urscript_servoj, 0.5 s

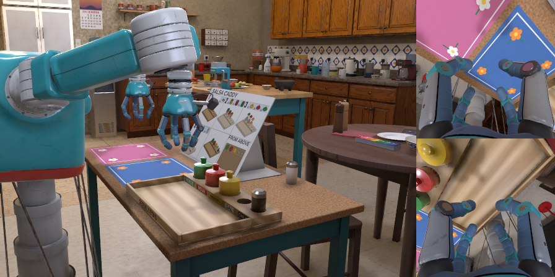R joints 93 77 -77 131 -76 83 73, 349 -247 961, 1 1 -100, -100 0 -1, 43, tips 0 -28 123, 28 0 123, 0 28 123, -29 0 123. L joints 70 72 -51 131 -81 97 75, 346 253 955, -1 0 -100, 100 1 -1, 54, tips 0 34 123, 34 0 123, 0 -34 123, -34 0 123. Torso joints 384. Base. Camera 63 -1152 1183, 36 91 -21, 93 -37 1
servoj([1.6173, 1.3376, -1.3412, 2.2836, -1.3349, 1.4431, 1.2751]) # right
rq_move(167) # right
set_thumb([0.000, -0.028, 0.123]) # right
set_index([0.028, 0.000, 0.123]) # right
set_middle([0.000, 0.028, 0.123]) # right
set_ring([-0.029, 0.000, 0.123]) # right
servoj([1.2282, 1.2485, -0.8889, 2.2779, -1.4138, 1.6978, 1.3134]) # left
rq_move(145) # left
set_thumb([0.000, 0.034, 0.123]) # left
set_index([0.034, 0.000, 0.123]) # left
set_middle([0.000, -0.034, 0.123]) # left
set_ring([-0.034, 0.000, 0.123]) # left
set_torso([0.384])
set_base([0.000, 0.000, 0.0000])

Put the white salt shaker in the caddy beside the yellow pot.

servoj([1.6186, 1.3359, -1.3409, 2.2846, -1.3350, 1.4437, 1.2779]) # right
rq_move(168) # right
set_index([0.029, 0.000, 0.123]) # right
servoj([1.2254, 1.2536, -0.8870, 2.2804, -1.4134, 1.6963, 1.3109]) # left
rq_move(146) # left
set_middle([0.000, -0.035, 0.123]) # left
set_base([0.009, -0.010, 0.2338])
